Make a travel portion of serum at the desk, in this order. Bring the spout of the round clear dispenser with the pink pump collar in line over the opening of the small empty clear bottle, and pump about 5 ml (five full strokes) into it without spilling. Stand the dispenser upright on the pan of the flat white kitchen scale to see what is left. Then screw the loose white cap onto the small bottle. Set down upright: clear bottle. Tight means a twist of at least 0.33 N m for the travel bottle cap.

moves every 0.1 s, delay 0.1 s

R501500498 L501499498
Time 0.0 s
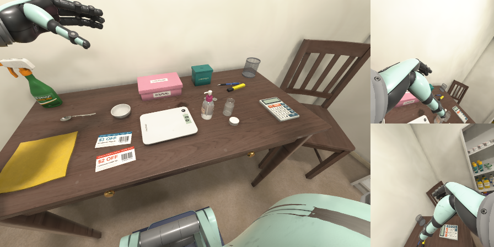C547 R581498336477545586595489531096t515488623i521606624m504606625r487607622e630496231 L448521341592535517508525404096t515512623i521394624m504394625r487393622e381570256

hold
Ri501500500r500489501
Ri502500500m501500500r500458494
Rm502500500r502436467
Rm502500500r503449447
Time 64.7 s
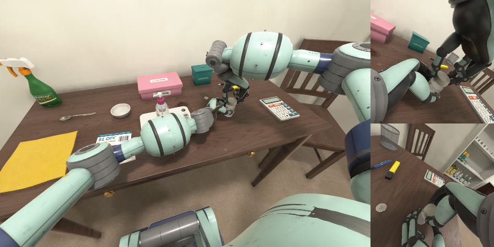C547 R549591373501600501599499513033t514522624i523569625m506570625r490543556e593535324 L548602372587542527530500405033t516479624i524431626m507430625r490457556e447581287

hold
Ri500501500m500501500
Rt501500500i500501500m500501500
Rt500498500i500503500m500503500
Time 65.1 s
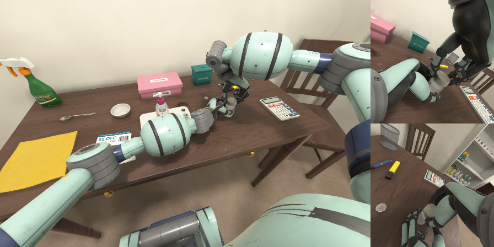C547 R549592373501600500599499513037t514519624i524570625m506572625r490543556e593535324 L548602372587542527530500405033t516479624i524431625m507430625r490457556e447581287

Rt501494500i500507500m500507500r500499503
Rt501491500i500510501m500509500r500498506
R500499499t501494500m500506500r500498508
Ri500504500
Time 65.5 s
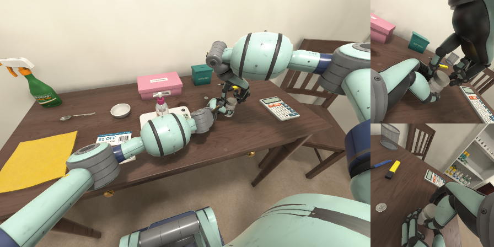C547 R549592373500600500599500514052t515513624i524579625m506580625r490541560e593535324 L548602372587542527530500405033t516479624i524431625m507430625r490457556e447581287

Rt500501500r500500504
Rt500501500
Rr500500502
hold
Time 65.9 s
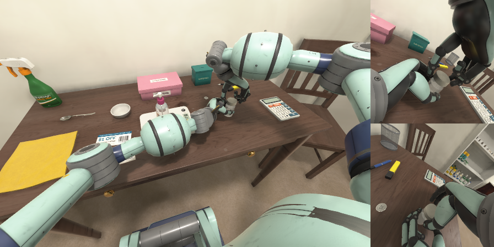C547 R549592373500600500599500514054t515512624i524581625m506581625r490540565e593535324 L548602372587542527530500405033t516479624i524431625m507430625r490457556e447581287

hold
hold
R500500499500497500500
R500500499500491500500e496497502
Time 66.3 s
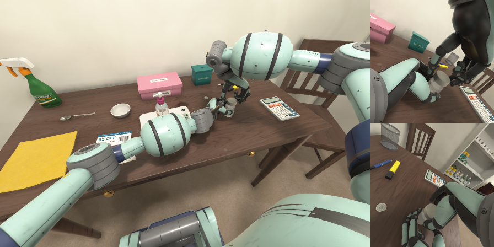C547 R549592373500600500599500514054t515512624i524581625m506581625r490540566e593535324 L548602372587542527530500405033t516479624i524431625m507430625r490457556e447581287

R501499499500477501500
R501499498500462501500
R501500497500452500500e526498484
R501499498500448500500
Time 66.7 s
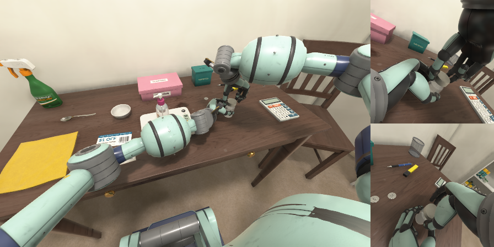C547 R549593373500600500584500555054t515512624i524581625m506581625r490540566e600535320 L548603372587542527530500405033t516479624i524431625m507430625r490457556e447581287

R500500498500447501500
R500500498500447501500e531505473
R501499499500450501500
R501499499500454501500
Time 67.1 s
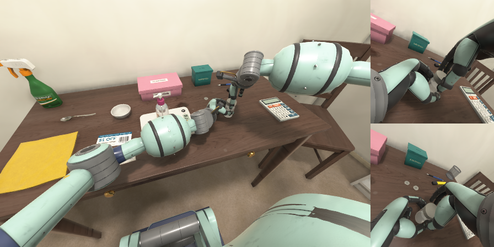C547 R549593373501600500518500598054t515512624i524581625m506581625r490540566e617535308 L548603372587542527530500405033t516479624i524431625m507430625r490457556e447581287

R500498499500459501500
R501499499500464501500
R501500499499466501500e501499498
R501499500500467501500
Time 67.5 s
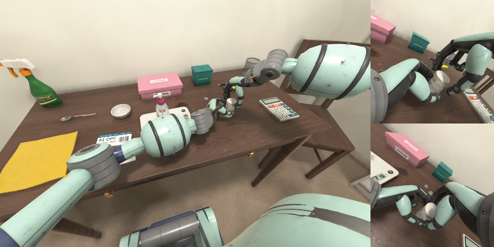C547 R549592372501600500458501591054t515512624i524581625m506581625r490540566e625537298 L548603372587542527530500405033t516479624i524431625m507430625r490457556e447581287

R500498500500468502500
R500499499500471501500t500502500i500498500m500498500
R500499500500482500500t500505500i500495500m500495500
R500500499500493500500t500505500
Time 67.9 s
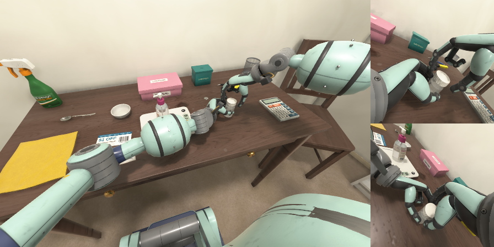C547 R549592373500600500423500563052t515513624i524580625m506580625r490540566e626537297 L548603372587542527530500405033t516479624i524431625m507430625r490457556e447581287

Rt500505500i500495500m500495500
Rt500504500i500496500m500495500
Rt500504500i500496500m500495500 Lt500465488i497519494m499516495
Rt500504500i500496500m500495500
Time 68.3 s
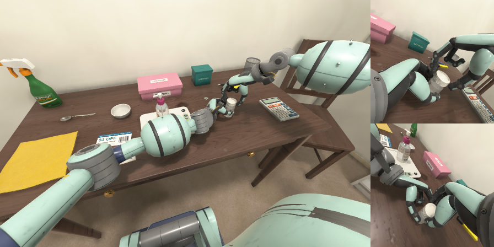C547 R549592373500600500421500561040t515519624i524574625m506573625r490540566e626537298 L548603372587542527530500405033t516479624i524431625m507430625r490457556e447581287

Rt500504500i500496500m500495500
Rt500499500i500496500m500501500
Rt501508499m500496499
R501500499500501500500t502521495i499492498m500490496r500500497
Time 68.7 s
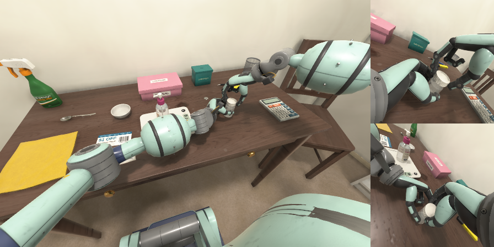C547 R549592373500600500421500561037t515519624i524571625m506572626r490540566e626537298 L548603372587542527530500405033t516479624i524431625m507430625r490457556e447581287

R501500499500508500500t503533490i498486496m500484494
R501499499500514500500t503533489i498484496m500484494
R500499499500513500500t503533489i498483496m499482494r500500497
R500499500500510500500
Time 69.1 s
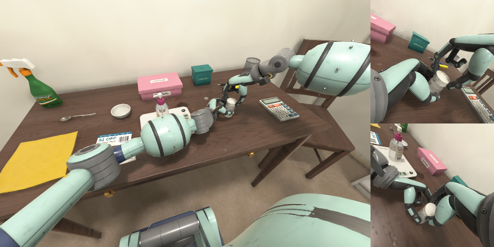C547 R549592373500600500430500571033t515523624i524570625m507571625r490540563e626537297 L548603372587542527530500405033t516479624i524431626m507430625r490457556e447581287

R501499500500506500500i498484495r500500497
Rr500501497
hold
Rr500501497
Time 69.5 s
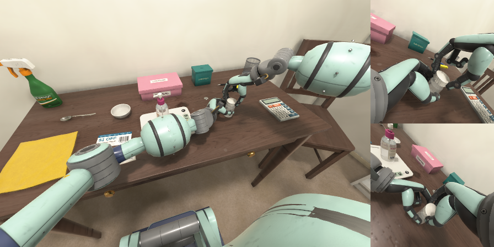C547 R549592373500600500435500576033t515522624i524570625m506570625r490541559e627537297 L548603372587542527530500405033t516479624i524431626m507430625r490457556e447581287

R501499499500503500500
R501500499500515500500
R501500499500526500500t504534488r500501499
R501500499500525499500e489494514
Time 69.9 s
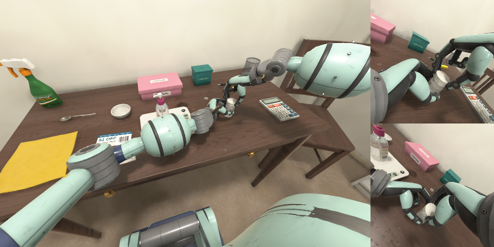C547 R549592373500600500448500585033t515522624i524570625m506570625r490542557e627537297 L548603372587542527530500405033t516479624i524431626m507430625r490457556e447581287

R501500500500518499500
R501499500500510500500
hold
hold
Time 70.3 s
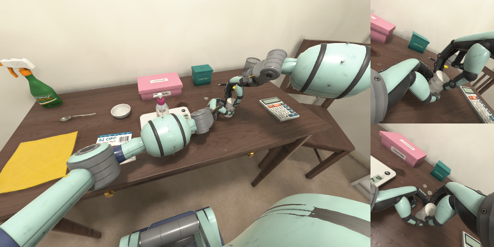C547 R549592373500600500468500595033t516522624i524570625m506570625r490543556e625535299 L548603372587542527530500405033t516479624i524431626m507430625r490457556e447581287

R500500499500514500500
R500500499500527500500
R500500500500526500500
R501500500500518500500
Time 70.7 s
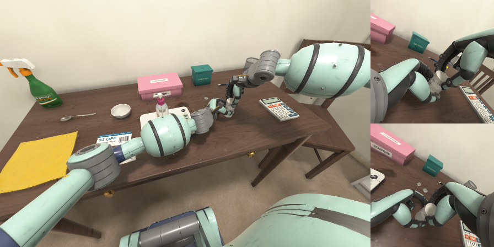C547 R549592373500600500493500600033t516522624i524570625m506570625r490543556e623535301 L548603372587542527530500405033t516479624i524431626m507430625r490457556e447581287

R501500499500509499500
R501500499500503499500
Rt502534488r500501499
hold
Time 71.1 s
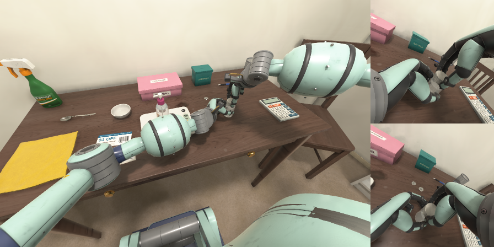C547 R549592373500600500506499600033t516522624i524570625m506570625r490543556e621535304 L548603372587542527530500405033t516479624i524431626m507430625r490457556e447581287

R501500500500502500500
R501500500499514500500
R501500500499526500500
R501500500500526500500
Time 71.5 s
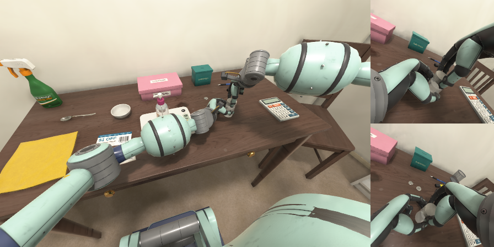C547 R549592373500600500521500598033t515522624i524570625m506570625r490543555e619535306 L548603372587542527530500405033t516479624i524431626m507430625r490457556e447581287

R501500499500518500500e480496518
R501500499500509500500 Lt502466489m499517494
hold
hold
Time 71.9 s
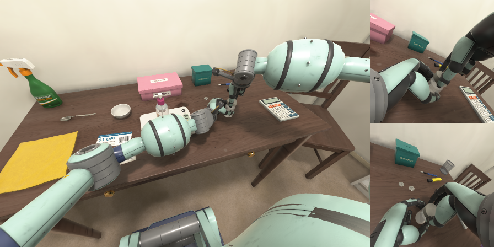C547 R549592373500600500542500591032t512522624i524569625m506571626r490543555e614533311 L548603372587542527530500405033t515478624i524431626m507430626r490457556e447581287

R501500499500513500500
R502500499500524499500t507534488m500482493
R501500500499517499500
Rt511533488i497486496
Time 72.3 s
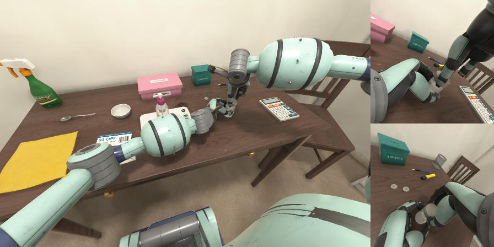C547 R549592373500600500560500580032t510523624i525568625m506571626r490543555e610533314 L548603372587542527530500404033t515478624i524431626m507430626r490457556e447581287

hold
hold
R501500499500513500500t512534488
R501500499500524500500
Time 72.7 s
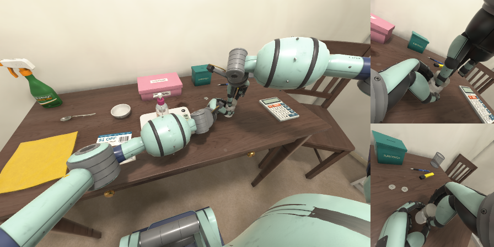C547 R549592373500600500564500577032t510522624i524568625m507571626r490543555e608533315 L548603372587542527529500404033t515478624i524431626m507430626r490457556e447581287

R501500500500517500500
Rt514534488
R502499499500502500500
Rt516535487 Lt504466488m499518493
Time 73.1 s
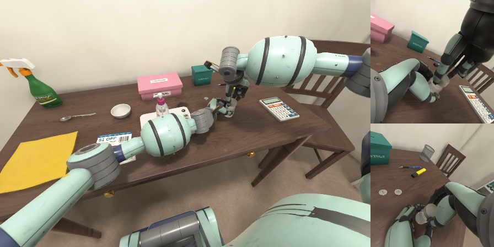C547 R549592373500600500578500563032t509522624i524568625m507571626r490543555e604533318 L549603372587542526529500404033t514478624i524431626m507429626r490457556e447581287

R501500499
R501500499500505500500
R501500499500509500500t516535487e486499509
Lt505467489
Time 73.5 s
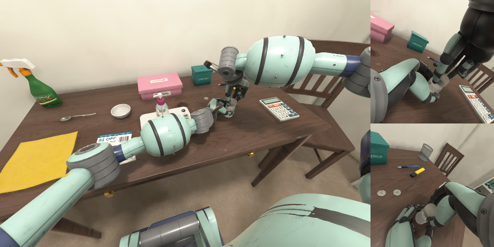C547 R549592373500600500580499559032t511522624i524568625m507571625r490543555e603533318 L549603371587542526529500404033t514478624i525430626m507429626r490457556e447580287

R501499500500503500500
Rt517535487i497486496m498481492
hold
hold
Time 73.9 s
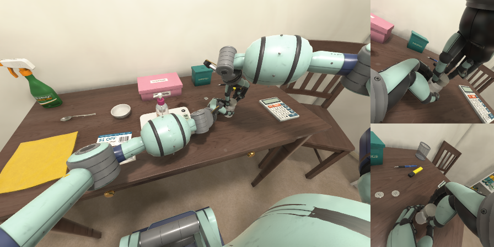C547 R549592373500600500582499557032t512522624i524568625m506570625r490543555e602533319 L549603371587542526528500404033t514477624i525430626m507429626r490457556e447580287

hold
Rt513527492i497489497m500487495
Rt505510499i499496500m500496499 Lt506467489i497521493m498519492
Rt499500500i500501500m500501500
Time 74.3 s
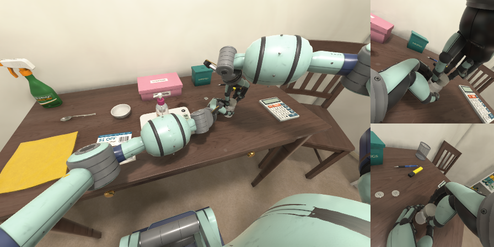C547 R549593373500600500582500557032t512522624i524568625m506570625r490543555e602533319 L549603371587542526528500404033t514477624i525430626m507429626r490457556e447580287

Rt500499500
R501500499i500501499m500502500 L497502499
Rt502501500i500501500
Rt502499499i500503500m500503500
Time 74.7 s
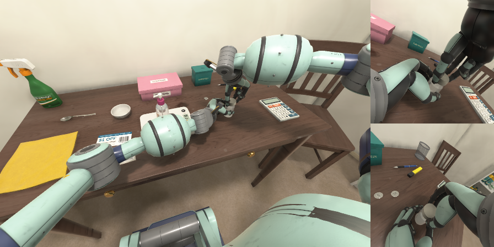C547 R549592373500600500583500556037t511518624i525570625m506571625r490543555e602533319 L548603372587542527530500405033t518478624i525431626m506430625r490457556e447581287

Rt502495499i500507500m500506500r500499503
Rt503492499i499510500m500509500r500497506
Rt504492500i499510500m500509500r500498507
Rt502496501i499506501m500505500r500498506 Lm500517494
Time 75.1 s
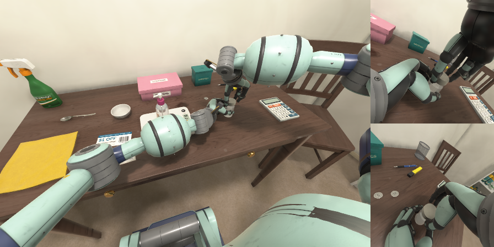C547 R550593373500600500583500556051t514512623i524578625m506579625r490541560e602533319 L548603372587542527530500405033t518478624i525431626m506430625r490457556e447581287

Rt501500501r500499505
hold
hold
L499500499500500500500t501474493i497515496m499513496
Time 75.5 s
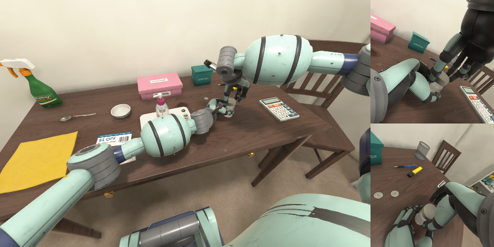C547 R549593373500600500583500556056t515511624i524582626m506582625r490540565e602533319 L548603372587542528530500405033t518478624i525431626m507430625r490457556e447581287

R500498499 Lt500491499i499505499m499504499
R500495499 L499500498t500501500i500499500m500499500
R501487498 L499499498
R503479498500498500500 Li500499500m500499500
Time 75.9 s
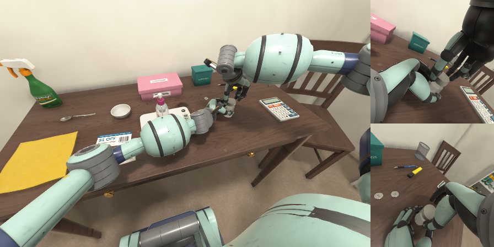C547 R549591373500600500583500556056t515511624i524582626m506582625r490540566e602532319 L548603372587542528530500405036t517481625i525430626m507429625r490457556e446581287

R509471495500494500500 Lt500500499i500499500m500499500
R517467492500489500500 Lt500502500i500497500m500497500
R528465489500483500500 L497498497t499505500i500492500m500493500r500501503
R535466486500478501500 L493496496t498507500i499491500m500491500r500501505
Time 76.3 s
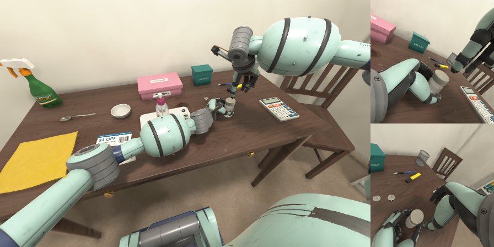C547 R555578371500600500575500566056t515511624i524582626m506582625r490540566e608529314 L547603372587542527530500405040t518482624i525428626m507427625r490457556e446581287

R536467485500477501500 L486493494t498508500i499490500m500490500r500501505e484494503
R533471486500479500500 L480489490t498509500i499490500m499490500r500501505e476492503
R525478490499484499500 L476484484t499506500r500501504
R516486493499490499500 L478481477r500502504
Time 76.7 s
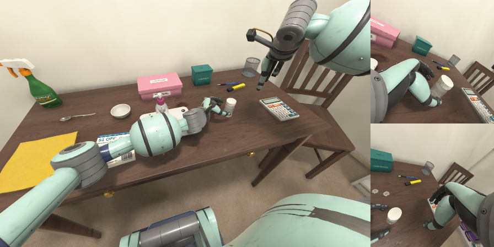C547 R570565366500600500550500587056t515511624i524582626m506582625r490540566e625530297 L540599369586542528531500405062t515492625i524415626m506414625r490458563e438580287

R508493496500495500500 L483478469m500499500
L487475464e474494497
L490475463e478492498
L492477465
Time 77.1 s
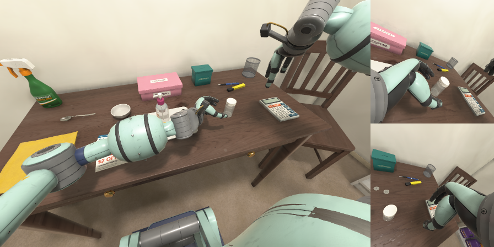C547 R573562365500600500544500590056t515511624i524582626m506582625r490540566e629531292 L533589355586542528531500405066t515494624i524413626m506412625r490460566e425579285

L495483474
L497490485
L500495493
hold
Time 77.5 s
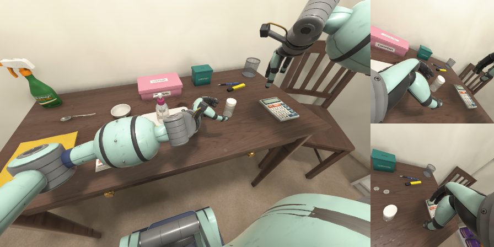C547 R573563365500600500544500590056t515511624i524582626m506582625r490540566e629531292 L530583345587542528530500405066t515494624i524413626m506412625r490460566e420577284

hold
R500499498 L500500498
hold
hold
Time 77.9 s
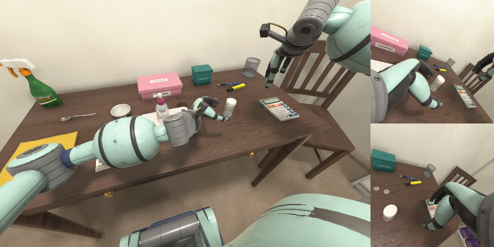C547 R573563365500600500544500590056t515511624i524582626m506582625r490540566e629531292 L530583345587542528530500405066t515494624i524413626m506412625r490460566e420577284

hold
hold
hold
hold
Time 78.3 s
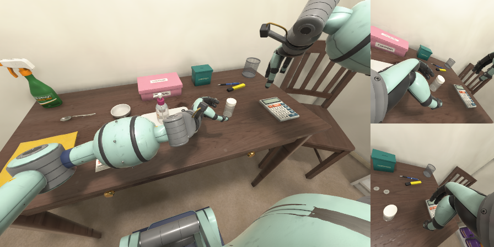C547 R573563365500600500544500590056t515511624i524582626m506582625r490540566e629531292 L530583345587542527530500405066t515494624i524413626m506412625r490460566e420578283

hold
hold
hold
hold
